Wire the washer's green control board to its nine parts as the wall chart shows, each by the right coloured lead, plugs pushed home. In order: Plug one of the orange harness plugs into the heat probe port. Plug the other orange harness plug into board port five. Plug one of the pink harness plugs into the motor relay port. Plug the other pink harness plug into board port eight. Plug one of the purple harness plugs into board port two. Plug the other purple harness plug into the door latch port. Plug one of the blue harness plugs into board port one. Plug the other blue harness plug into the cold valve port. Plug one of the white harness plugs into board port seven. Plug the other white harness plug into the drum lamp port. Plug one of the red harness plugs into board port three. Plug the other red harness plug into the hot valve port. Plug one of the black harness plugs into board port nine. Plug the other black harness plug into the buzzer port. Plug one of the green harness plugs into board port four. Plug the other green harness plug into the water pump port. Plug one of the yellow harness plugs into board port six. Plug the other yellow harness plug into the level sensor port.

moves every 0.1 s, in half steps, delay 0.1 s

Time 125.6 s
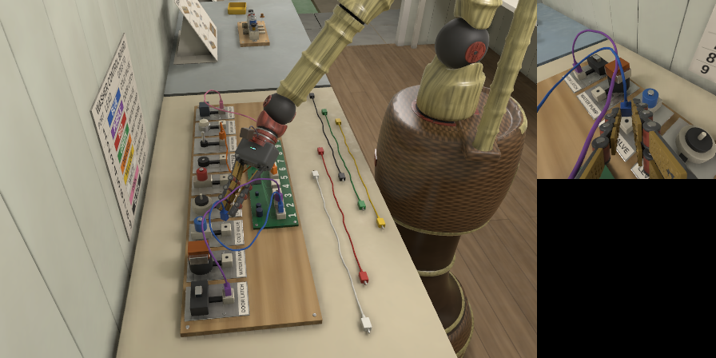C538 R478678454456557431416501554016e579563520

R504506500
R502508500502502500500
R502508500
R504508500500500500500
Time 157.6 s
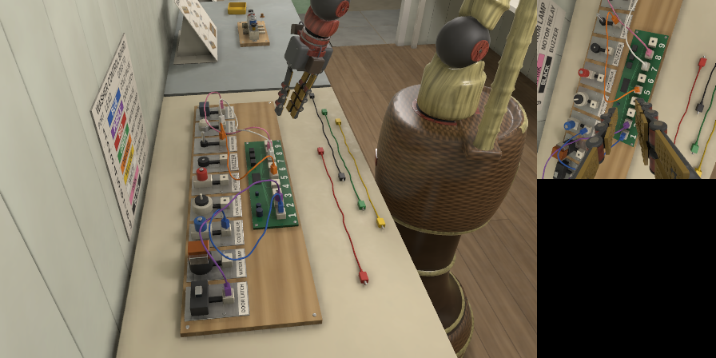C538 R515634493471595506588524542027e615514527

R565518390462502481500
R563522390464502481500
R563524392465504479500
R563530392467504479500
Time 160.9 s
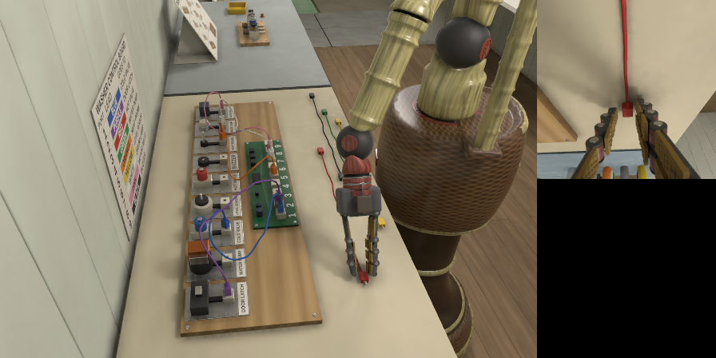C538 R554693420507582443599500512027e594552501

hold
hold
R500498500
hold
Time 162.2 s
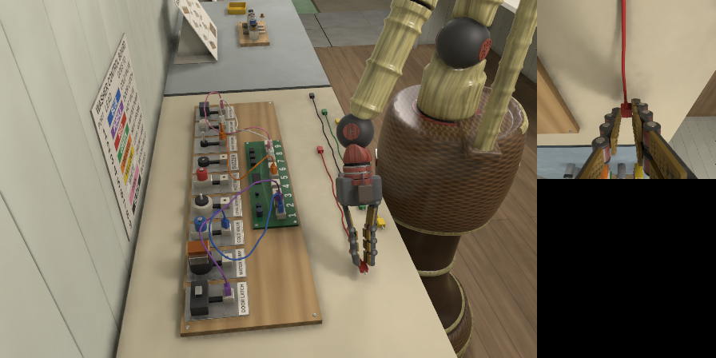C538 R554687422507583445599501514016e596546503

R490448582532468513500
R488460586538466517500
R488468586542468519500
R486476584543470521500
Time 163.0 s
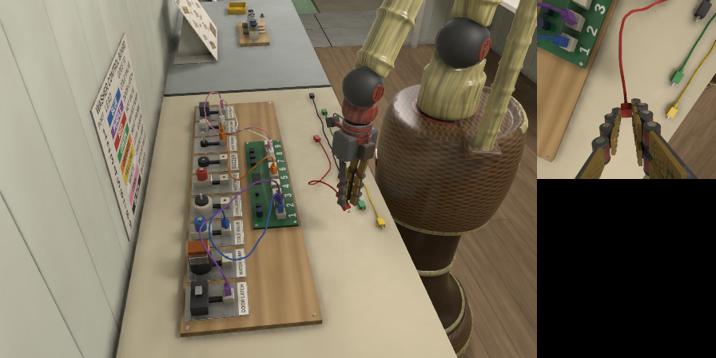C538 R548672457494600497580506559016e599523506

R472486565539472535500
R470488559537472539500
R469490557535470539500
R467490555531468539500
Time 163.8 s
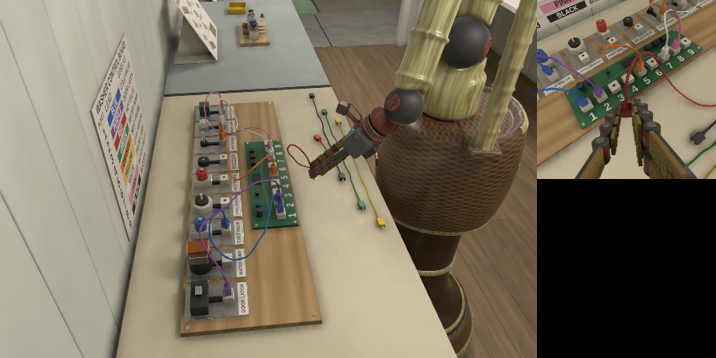C538 R532669480438575523541505591016e610529510

R449502523513450530500e499530520
R448508515509450524500e488524516
R450514507506454516500
R458522505504464510500e478528511
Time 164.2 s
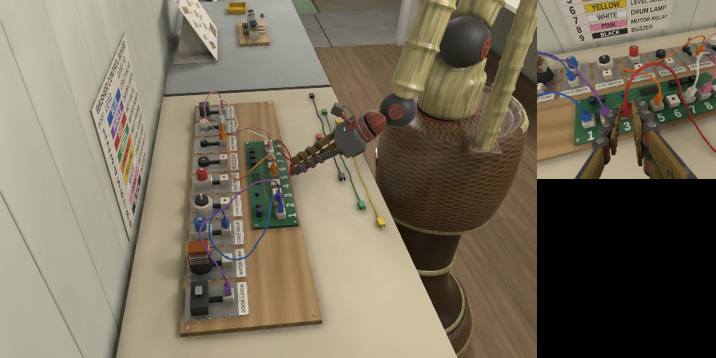C538 R522670484421561507510502599016e610535515

R464522501500472506500e462518497
R476524501500484502500e462516491
R488520504500492502500e472514491
R496508502e484506494
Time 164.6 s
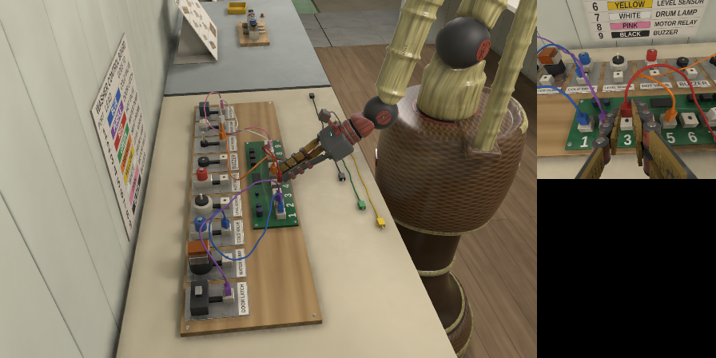C538 R513676484419558491489500599016e605540516

Re492502498
hold
hold
hold
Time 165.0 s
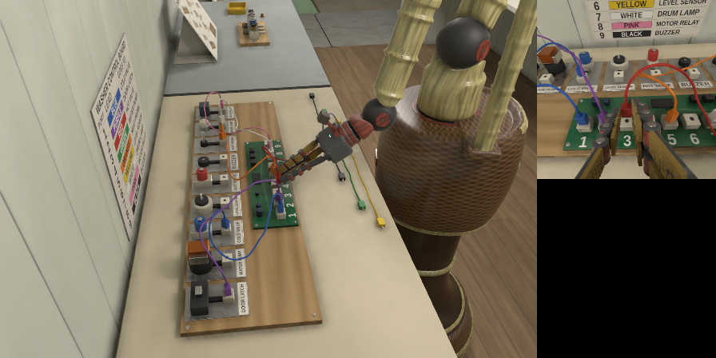C538 R513677484419557490488500599016e603541515

hold
hold
R502498502
hold
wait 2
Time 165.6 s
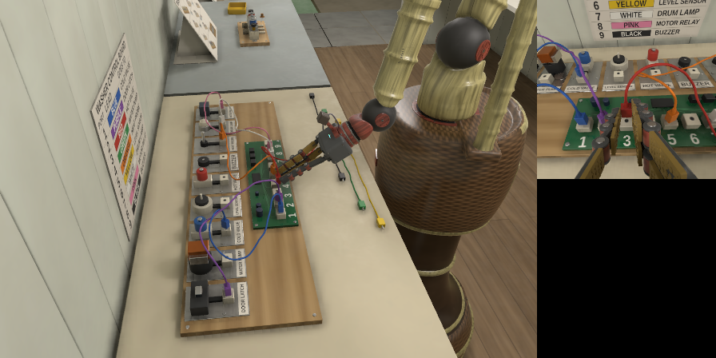C538 R513677484419557490488500599016e603541515

R502498502
R500504502
R498508500502500498500e484506488
R498508500e480504485
R500506500
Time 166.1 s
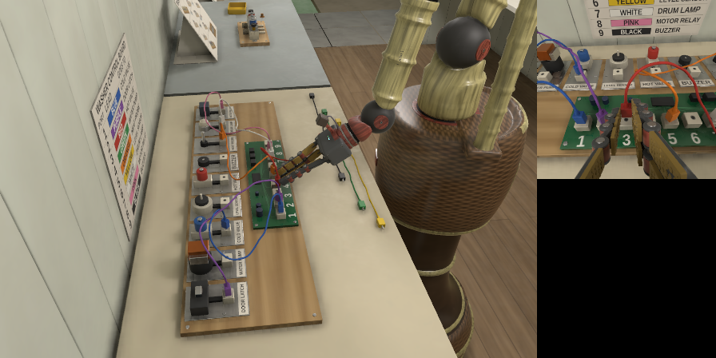C538 R512678484419558491488499599016e601542514

R502508502
R502506502
R502508502
R502508502
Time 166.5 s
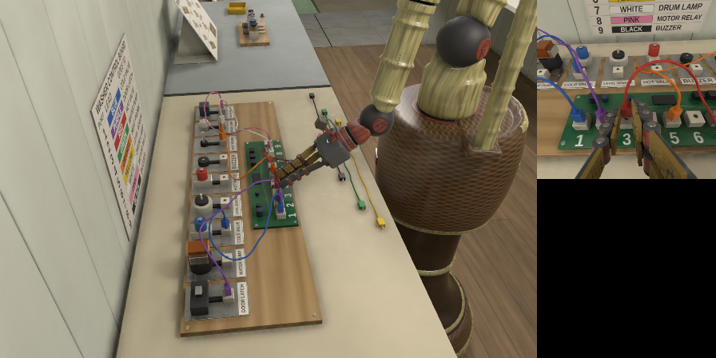C538 R512680484419558491488499599016e599543513

R504508502
R504510504
R504512504
R504512504
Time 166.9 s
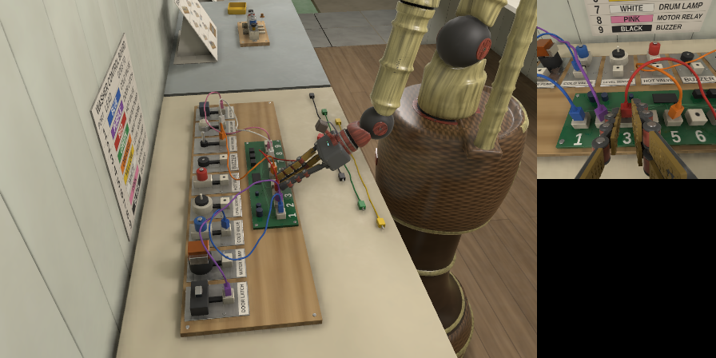C538 R512682484419557490488500599016e598545512

R504516504
R504518506
R504520506
R506514506
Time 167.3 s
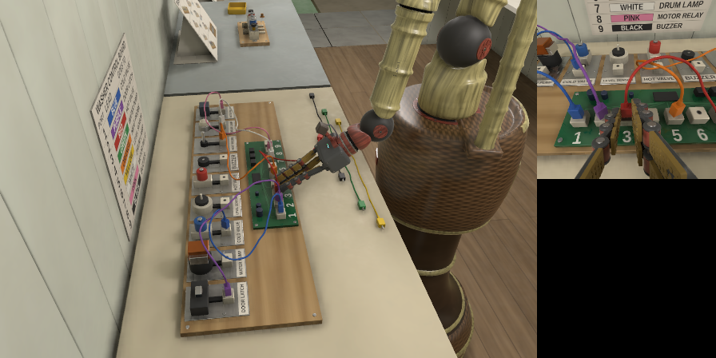C538 R512684484418557490488500599016e597547511

hold
R504510506
R504506504
R504500504
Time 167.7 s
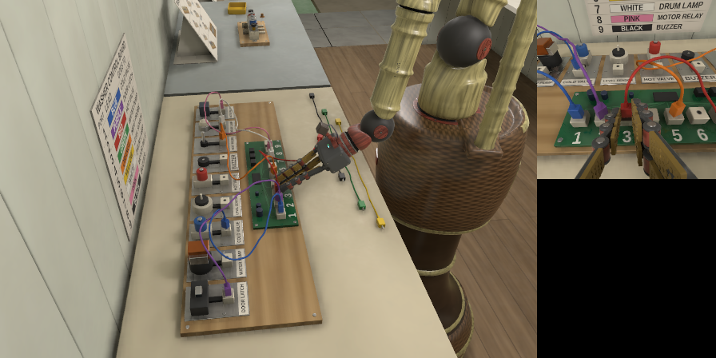C538 R512684484418557490488500599016e597547511

R502498504
hold
hold
R502496502500500500500
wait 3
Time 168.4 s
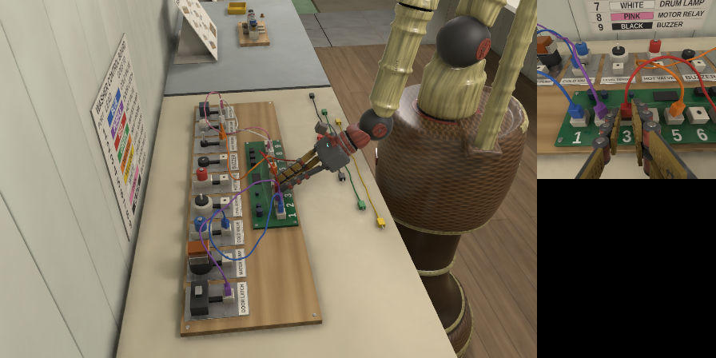C538 R512684484419558490488500599016e598546512

R504496502500500500511
hold
hold
hold
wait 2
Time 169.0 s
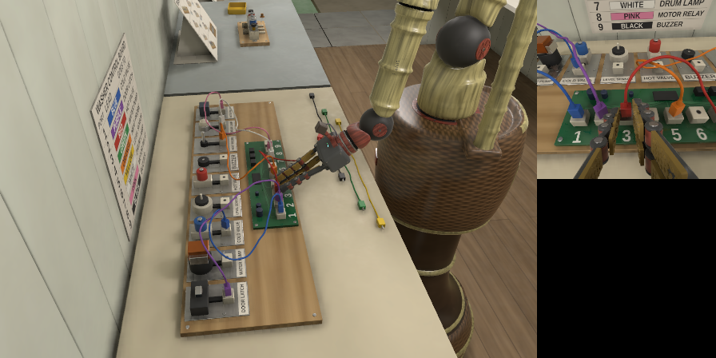C538 R512684484419558490488500599023e598546512

hold
hold
R512490504500502500500
R528478507498506500500
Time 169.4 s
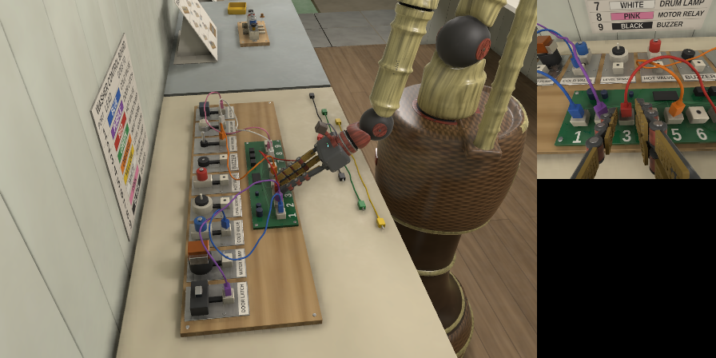C538 R512683484419558490488499599027e598546512

R546460511488516500500
R556446517478530501500
R549448527466548503500
R537458535458560505500
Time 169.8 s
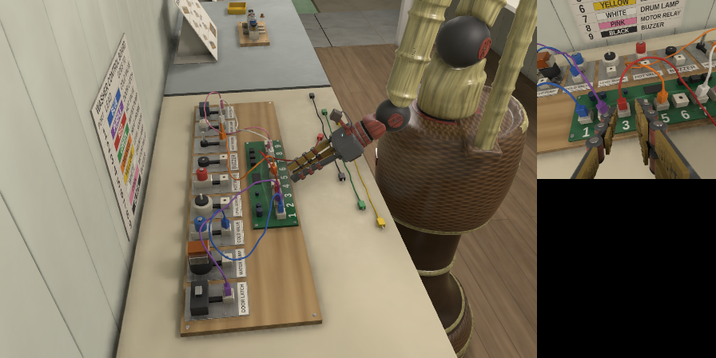C538 R522675487418557497504511599027e605539514

R525470541454566507500
R521478543452568509500
R519484544452568511500
R517486546454568513500
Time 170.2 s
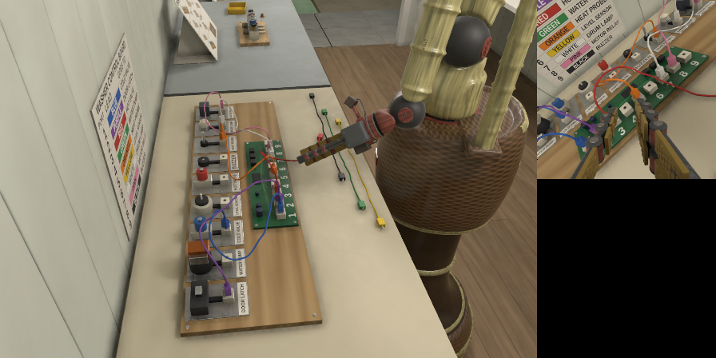C538 R527669495418555517546544577027e611536515

R515490548454568515500
R513492548454568519500
R513492548455568521500
R513494548457568521500
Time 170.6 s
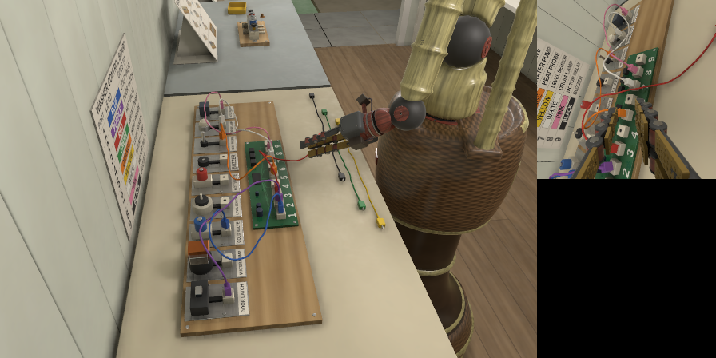C538 R530668505425555536565570529027e613537516

R513496548457568523500
R513496548459568525500
R513496550461568527500
R511496548463568529500
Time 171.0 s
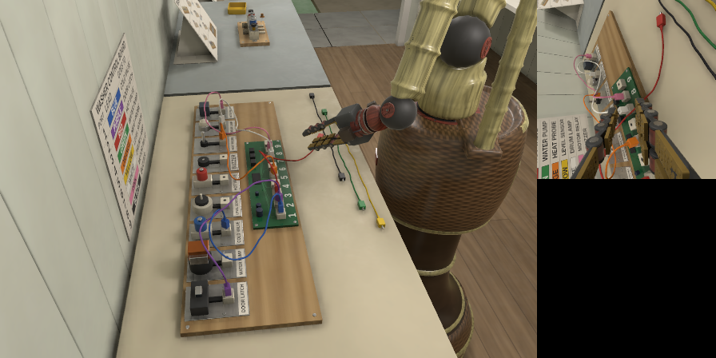C538 R532668515438557553553581474027e613539517

R511498550465568531500
R513500550467568531500
R513498548467568531500
R511498546469568533500
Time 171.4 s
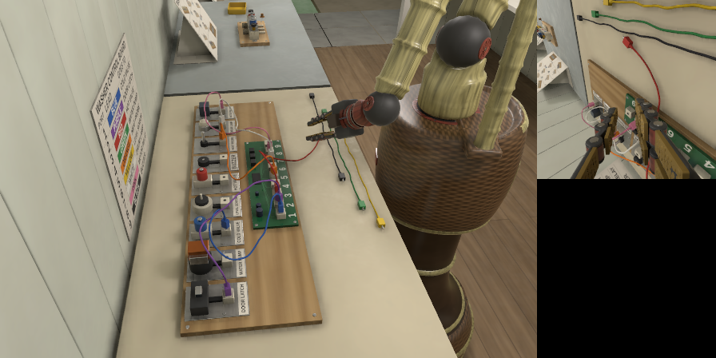C538 R534668525455561565511576436027e612541519

R511500548473568533500
R513502548475570533500
R511502548477570533500
R511500548479570533500
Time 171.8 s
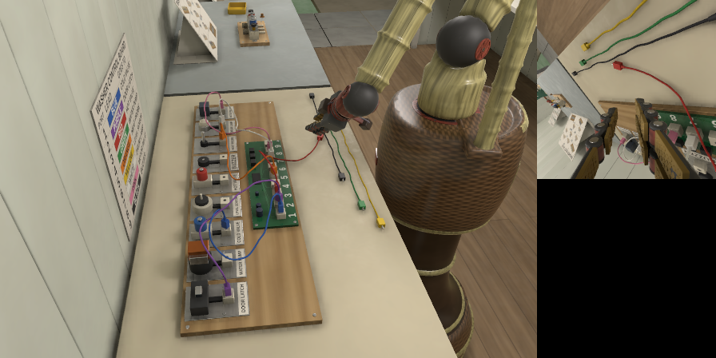C538 R536669535475566571458558430027e611543522

R511502548481572534500
R511504546483572536500
R511506546485572534500
R511506544487572532500
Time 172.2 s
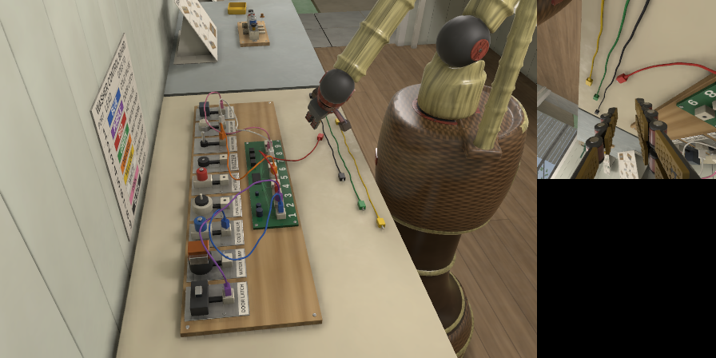C538 R538670544493571570419537454027e608544524

R511506542489574532500
R511510540491574530500
R509514536493568528500
R507520532495560524500
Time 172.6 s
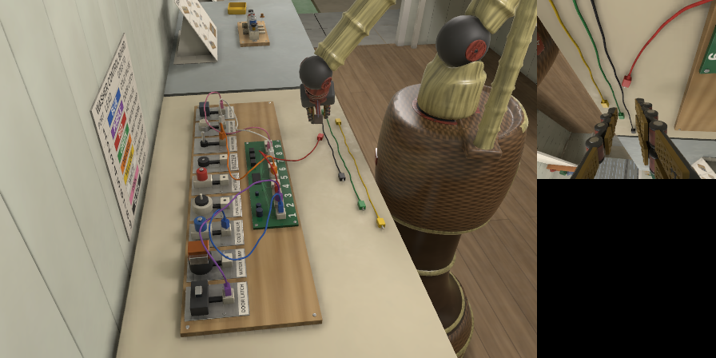C538 R540673554514579560401511510027e604545527

R507530522498546518500
R506538514500532512500
R504532506500516506500
R502522502500506502500
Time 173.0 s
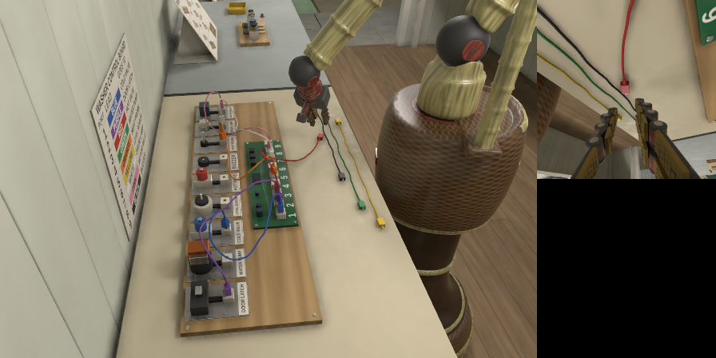C538 R541679558523581553408500539027e597548529

R502510500
hold
hold
hold
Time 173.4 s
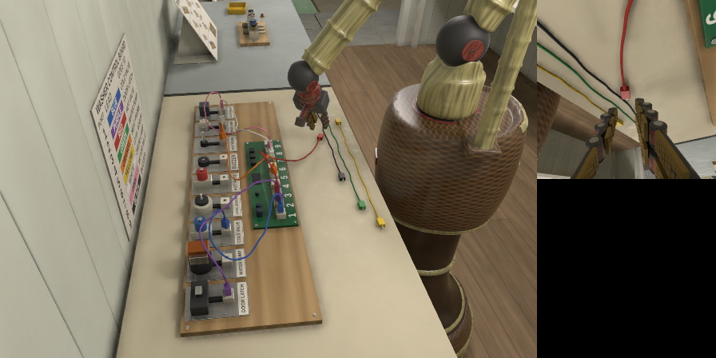C538 R541682558524582553409500541027e595549529

R504502504498498500500
R504508504498494500500
R508516506500492500500
R508524506500490502500
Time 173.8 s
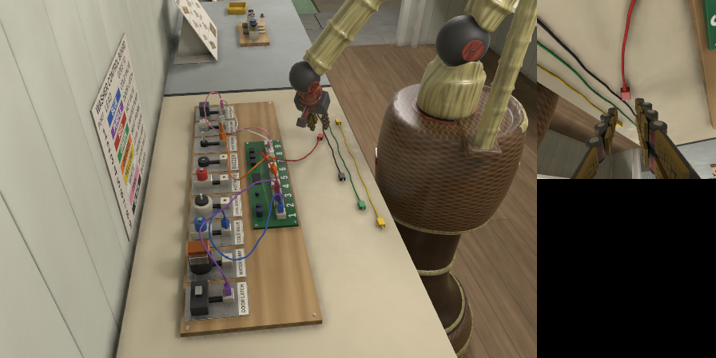C538 R541684558522582553408500539027e595549529

R510530506498490502500
R508530506498490500500
R506524506500492500500
R504518504
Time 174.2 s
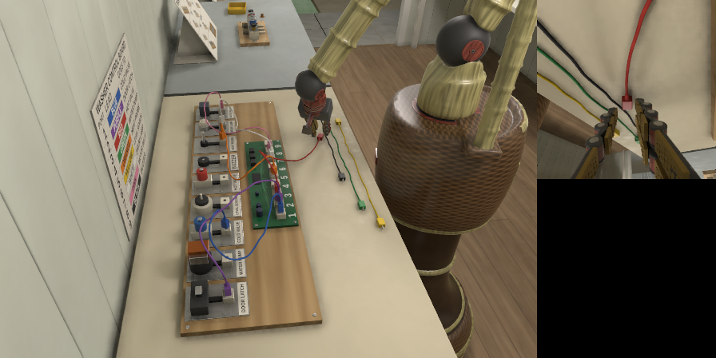C538 R542691559519582554405500532027e593550529

R504512502
R504508502
hold
hold
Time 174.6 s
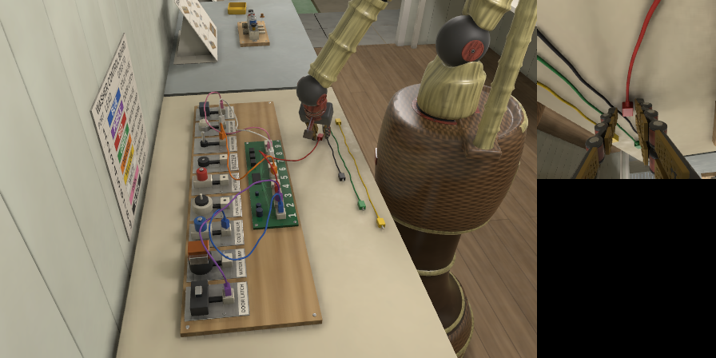C538 R543693560518582554405500531027e591551529

R502498500500498500473
hold
R502498502498500500500
hold
hold
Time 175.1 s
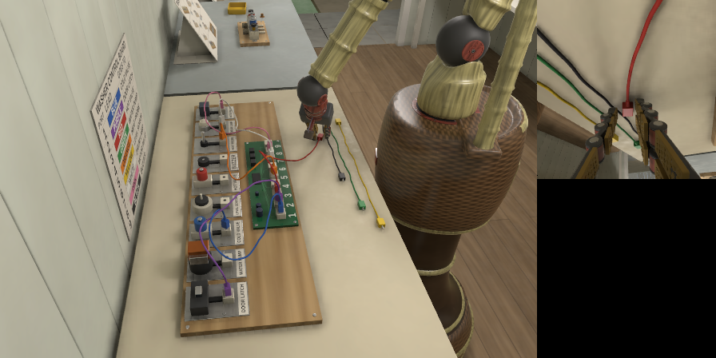C538 R543693560517582554405500531027e591551529

hold
R502498500
hold
hold
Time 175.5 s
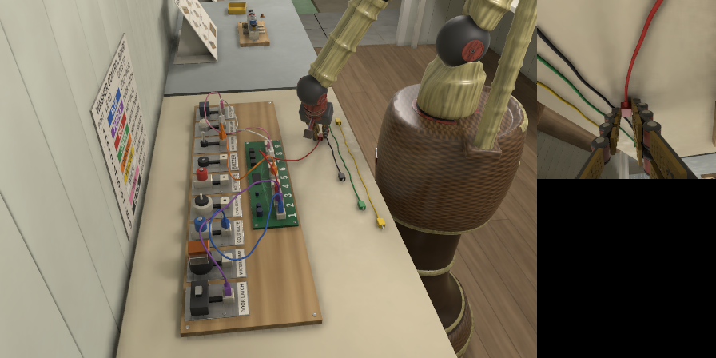C538 R543693560518582554405500531016e591551529

hold
R502482500
R500464500498502500500
R492436494490504500500
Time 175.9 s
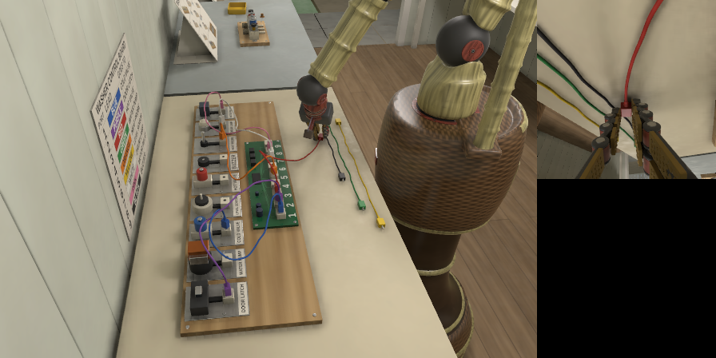C538 R543692559518582554405500531016e591551529

R484412488482506500500
R475396479474510499500
R469392473468512499500
R461396467464512501500
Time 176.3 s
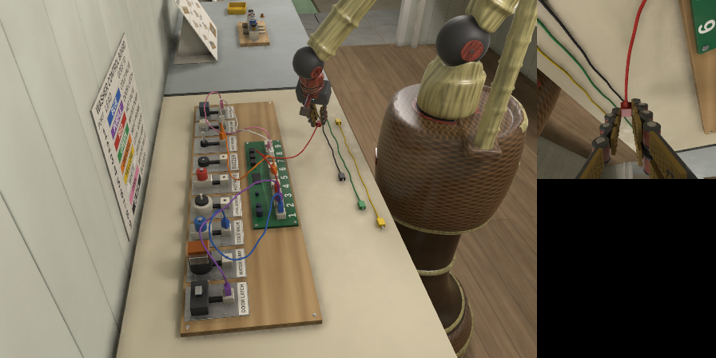C538 R540679557518587546406502533016e599540531

R457400465460510503500
R453406461456510507500
R451410459452510509500
R447420457450508513500
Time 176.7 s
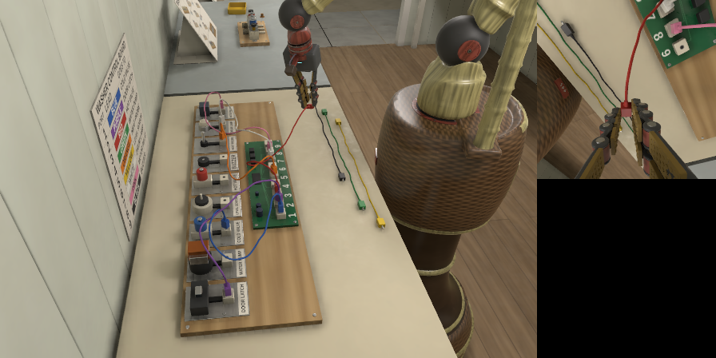C538 R532658550519596519408510538016e605530534

R443428455450508517500
R441440450452510519500
R437448446451510523500
R433460444451512527500
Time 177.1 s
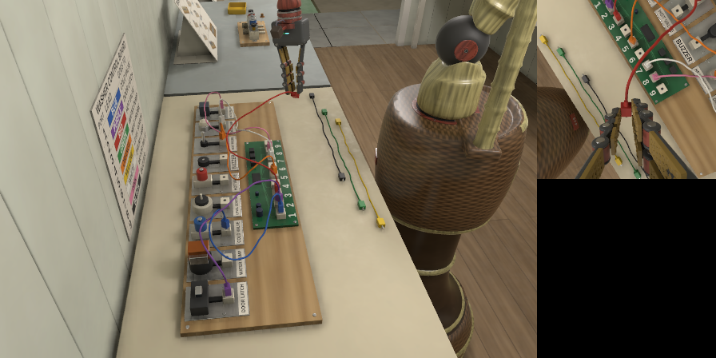C538 R518640538507598480410515540016e605526536

R429468444453514531500
R429482442457518533500
R428496440459522533500
R428514438465526533500
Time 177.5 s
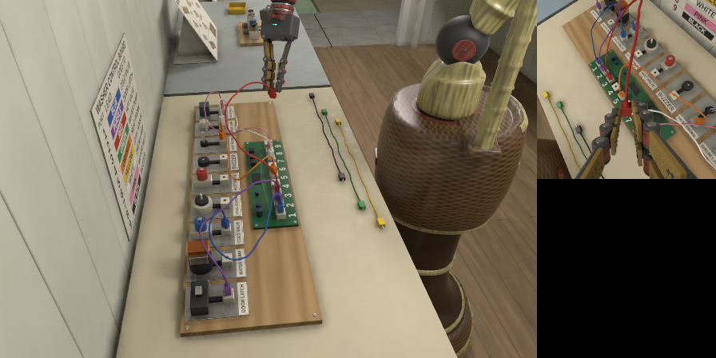C538 R503634526485585450411511544016e604528538

R428530440469530531500
R431552442477532527500
R439572448483532524500
R451590457488530518500
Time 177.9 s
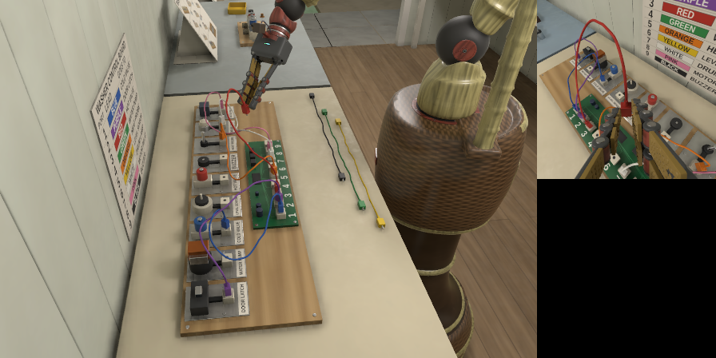C538 R488641512458567439419504559016e601535538

R461600465492528514500
R471602475496524510500
R478598485498518506500
R484584494500512502500
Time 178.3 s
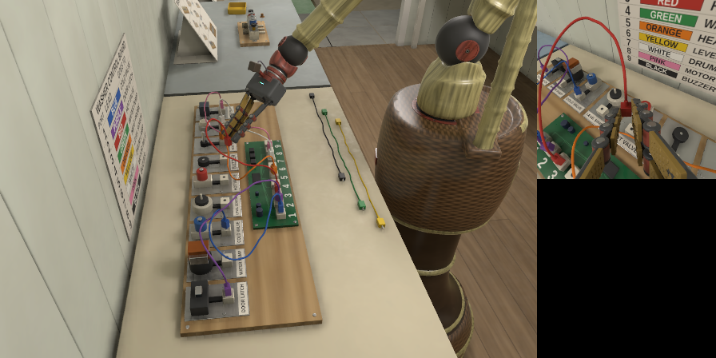C538 R478661504441558444432501573016e594549536

R488566498
R494544500500504502500
R498528502
R502512502
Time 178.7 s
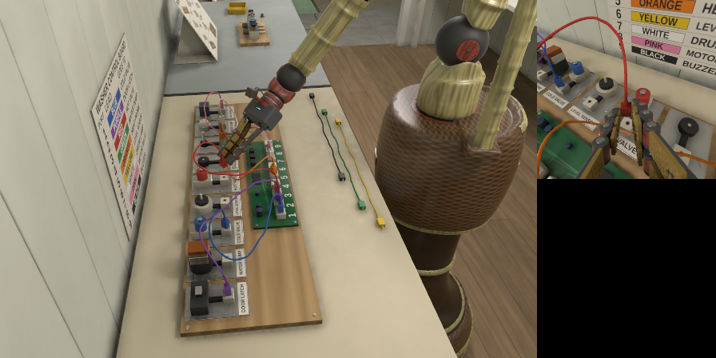C538 R474676502438557447435500576016e584556535

hold
hold
hold
hold
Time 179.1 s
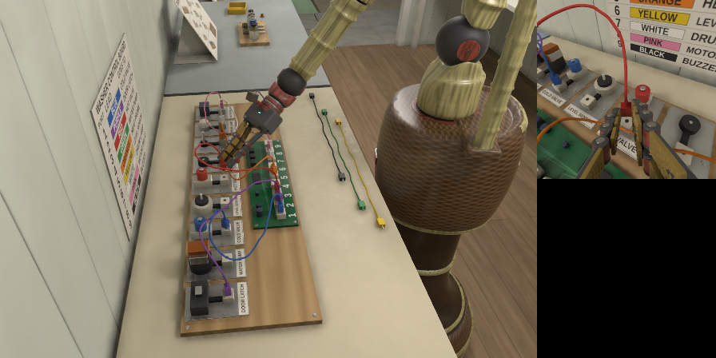C538 R474678503437557448436500577016e583557535

hold
hold
R502500500
R502504500
